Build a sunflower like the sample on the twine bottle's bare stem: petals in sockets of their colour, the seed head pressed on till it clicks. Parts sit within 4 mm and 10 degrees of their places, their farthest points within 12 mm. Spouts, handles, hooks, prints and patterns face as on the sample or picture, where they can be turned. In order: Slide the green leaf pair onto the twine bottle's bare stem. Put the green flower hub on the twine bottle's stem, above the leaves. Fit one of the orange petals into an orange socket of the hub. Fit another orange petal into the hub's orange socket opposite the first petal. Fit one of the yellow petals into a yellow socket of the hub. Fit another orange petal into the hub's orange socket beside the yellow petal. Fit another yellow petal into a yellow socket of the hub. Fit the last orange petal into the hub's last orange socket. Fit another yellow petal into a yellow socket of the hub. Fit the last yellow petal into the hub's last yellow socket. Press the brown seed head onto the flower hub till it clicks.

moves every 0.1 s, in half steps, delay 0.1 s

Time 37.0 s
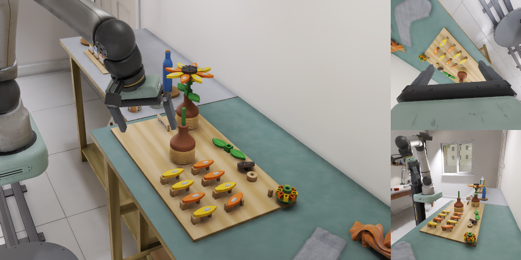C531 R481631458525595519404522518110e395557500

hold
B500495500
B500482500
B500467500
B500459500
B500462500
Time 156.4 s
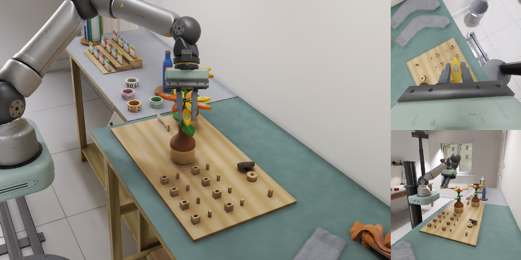C531 R502644494503584446400499493025e423594572

R483482529497536500500
R482484532499536501500e518530508
R482484532499538501500
R481486533497538503500
R481488533497536503500
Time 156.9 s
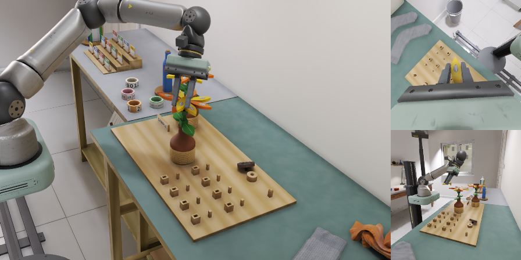C531 R497639502484583447404499528025e427601575

R482490534499536501500
R481492536499536501500
R481492536499536501500
R482494537497536503500
R482496537497536503500e510498491
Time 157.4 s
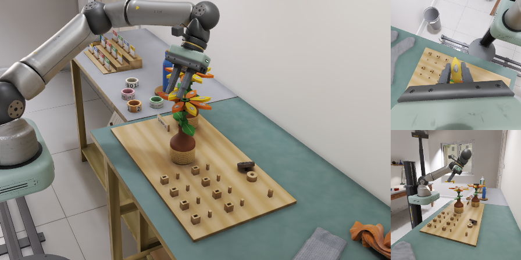C531 R492636512465582454419499559025e431605575

R481498538499536501500e502478485
R481502536500536503500e498468480
R484508536500536503500e501470480
R487518530500536503500e505480482
R489528521500534503500e508490485
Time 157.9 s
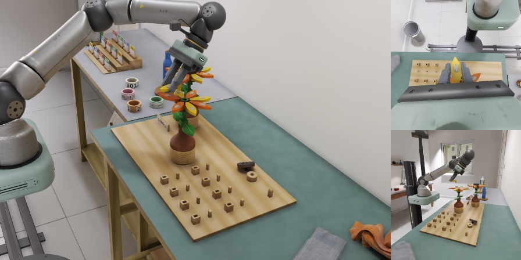C531 R487636523449580467444499583025e432601571

R495532512499524501500e507490486
R497528508499514501500e502486487
R497520503e499486490
R500512500e499488493
hold
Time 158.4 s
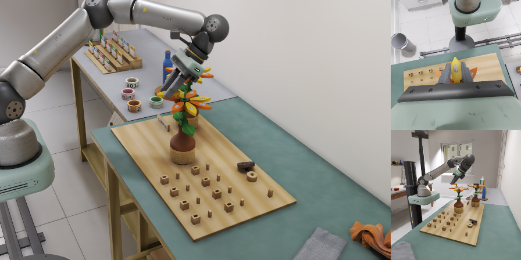C531 R485644526442578477461499592025e433598567

hold
hold
R501508501499500501500e501500499
R501514501494500502500e503500497
R503518500e503500497
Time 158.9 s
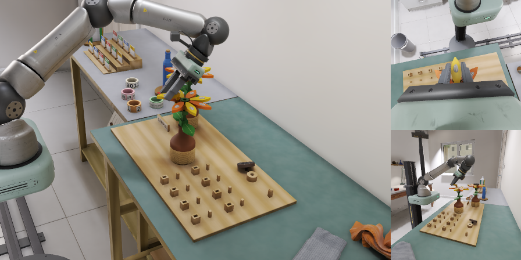C531 R486645526442578476461500592025e433597567

R501518499499500501500e503500497
R500516500499500501500e501500499
R499512501
R499510501
hold
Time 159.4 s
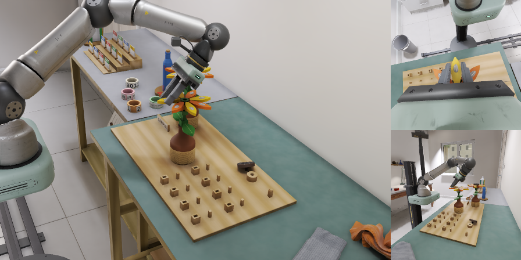C531 R486649526442577474461502592025e433597566

hold
hold
R500500500500500500500
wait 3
R500500500500500500510
R500500500500500500505
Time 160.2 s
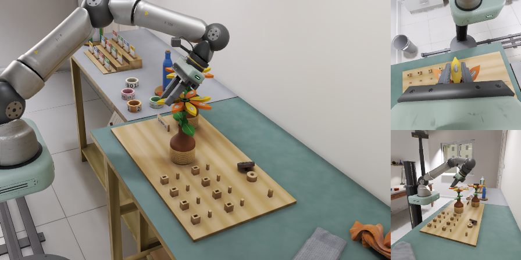C531 R486649526441577474461502592025e433597566

hold
hold
R500498500
R500490500
R501486501501500499500
R501488501505500490500
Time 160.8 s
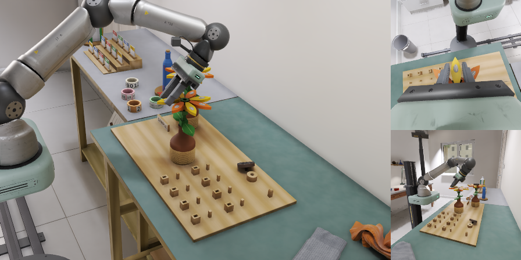C531 R486648526441577474461502592030e433597566

R504492502508500482500
R505494503512500474500
R511496504512498468500
R512496505513498467500
R515498508515500465471
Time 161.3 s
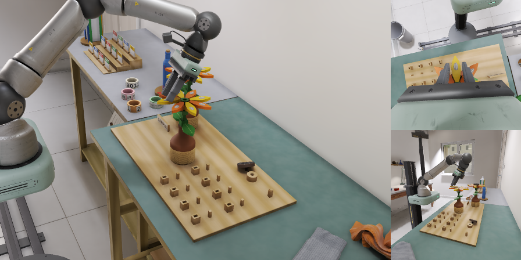C531 R487646527457588481461502592030e426589566

R517500507515500465500
R517500507513498467500
R517502507513498467500
R517502507513500470500
R514500507510500478500
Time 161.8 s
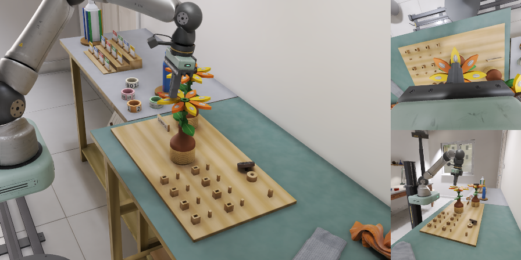C531 R492646529488599493461502592000e414579564

R511504506505500488500
R505514503503500495500
R503520500
R499522499
R497524500
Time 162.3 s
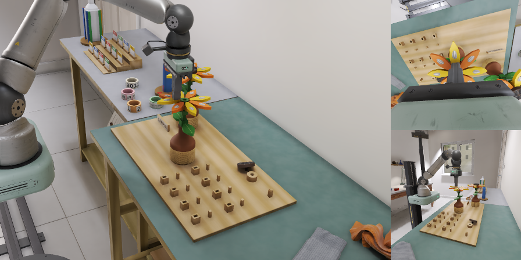C531 R494648530500600499461501592000e411577564

hold
R500512500
hold
hold
R500496500e500506506
R503478500499498501500
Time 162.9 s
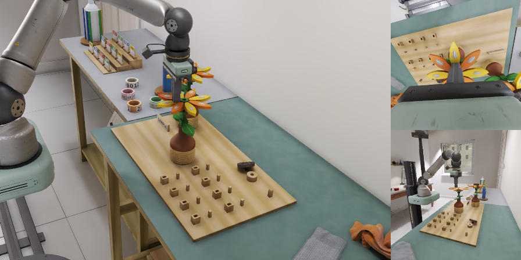C531 R494650530500600499461501592000e411577564

R513454499499494501500
R529442496500488500500
R553458493500476500500
R571478490500466500540
R581494489500462500540
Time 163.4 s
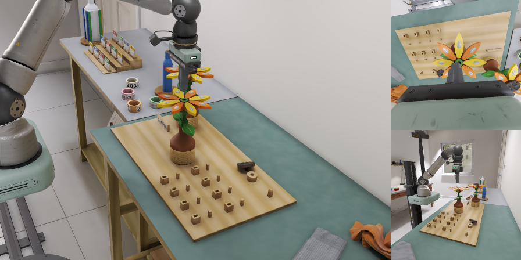C531 R500639529500600498451502587000e415577560

R581500489501462499540
R581508489503462500526
R580514488501460499500
R576524489500460500500
R573534492500462500500
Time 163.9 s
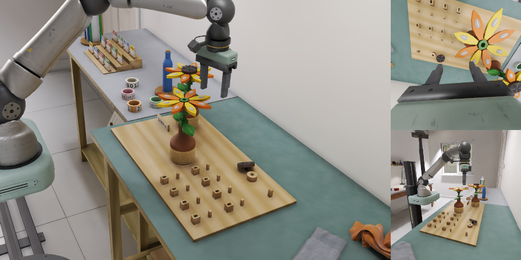C531 R523640526500600499423501564065e435584550

R570546492501462499500
R560552492501462499500
R551560495501462499500e547550480
R546568494501462499500
R536574495500460500500
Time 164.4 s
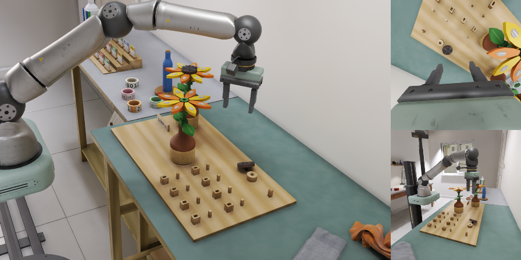C531 R540653523500600499405500532065e452597541

R529576496500460500500
R523578499501462499500
R517580498501462499500
R510580499500462500500
R506578500500464500500
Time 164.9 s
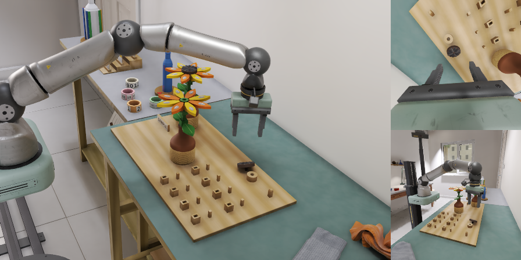C531 R548674522500600500400500494065e459608538

R504564499500472500500
R501548499500482500500
R500530500
R500514500
hold
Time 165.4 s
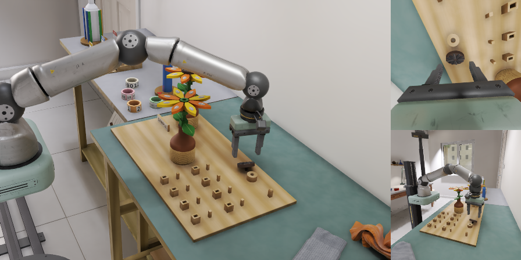C531 R549690522500600500404500472065e462614538

hold
R500500500
hold
R500502500
R500512500e501510507
R501522501
R501528501
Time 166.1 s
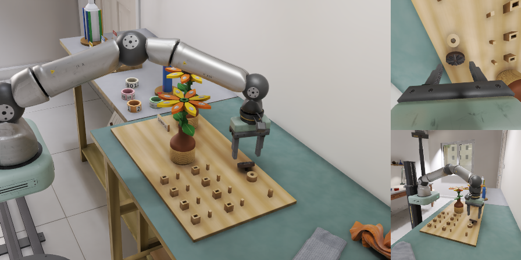C531 R549691522500600500404500473065e462615539

R501528499
R500524500
R500518500
hold
hold
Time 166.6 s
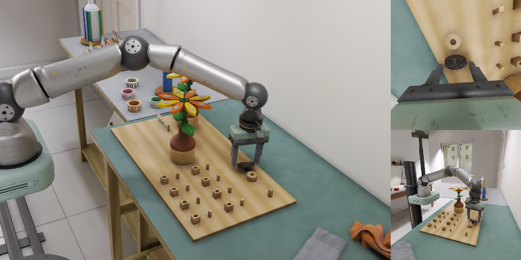C531 R549698522500600500404500473065e463618539

R500500500500500500460
R500500500500500500460
R500500500500500500460
R500500500500500500490
R500500500500500500490
R500500500500500500490
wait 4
R500488500
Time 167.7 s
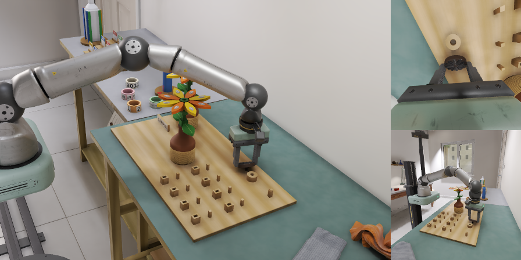C531 R549698522500600500404500473052e463618539

R500474500
R500456500501504499500
R499440501504508502500
R496418504511518504500
R493402504515528502500
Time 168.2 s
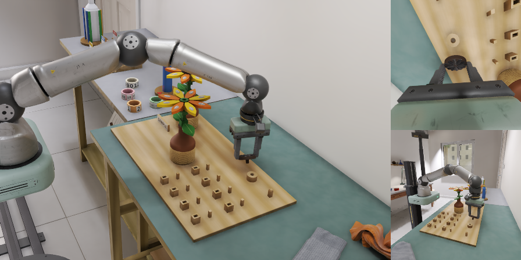C531 R549689522500600501403500475052e462614538

R484394506518530503500
R478394509518532503500e477444489
R471400510518534503500e466440498
R461404513520534501500e454430503
R447408512520532498500e439418509
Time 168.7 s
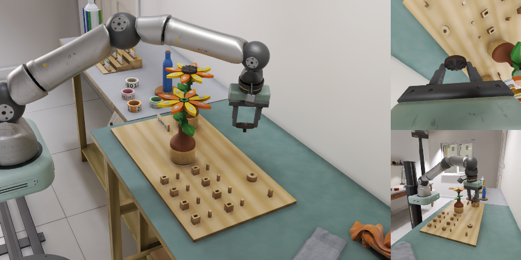C531 R544661524501598518400500505052e456598534

R435418514519532497500e424414514
R424432517519532497500e410412516
R414446517519532497500e397414514
R407460518517532495500
R404474518516532494500
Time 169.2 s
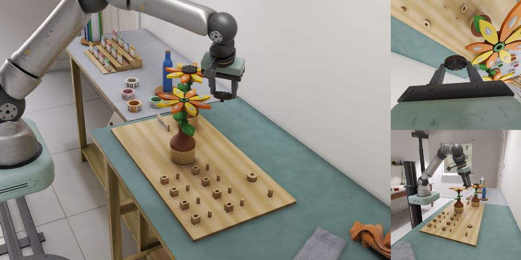C531 R525641529512593534406500535052e433575538

R405490517516532491500
R411502514515532492500
R439518509512524495500
R470528505507514496500
R491524502
